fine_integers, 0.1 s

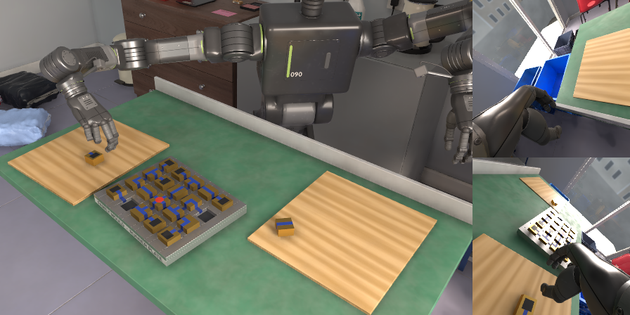R 335 -598 94, 1 1 -100, 70 71 1, 38, tips 15 20 124, 24 73 126, 6 73 125, -10 41 66, -22 40 59. L 523 250 141, 0 0 -100, -100 2 0, 38, tips 15 -20 124, 24 -73 126, 6 -73 126, -10 -40 66, -22 -39 60. Base. Camera 1321 -334 704, -82 7 -57, 9 100 0
33548,-59771,9350,11877,29058,115,3798,1498,2031,12443,2355,7311,12559,624,7345,12518,-978,4056,6560,-2163,3974,5879,52343,25041,14134,-21993,22387,14,3776,1480,-2045,12434,2394,-7348,12559,581,-7294,12575,-980,-4033,6596,-2159,-3874,5951,0,0,0

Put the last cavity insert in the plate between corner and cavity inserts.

30332,-63513,7360,11707,29121,-24,3852,1492,2034,12446,2351,7308,12561,621,7377,12530,-978,4059,6548,-2065,3875,5971,52342,25042,14143,-21991,22381,13,3763,1555,-1979,12435,2398,-7353,12557,583,-7287,12579,-981,-4033,6608,-2138,-3877,5956,-1,1,-1
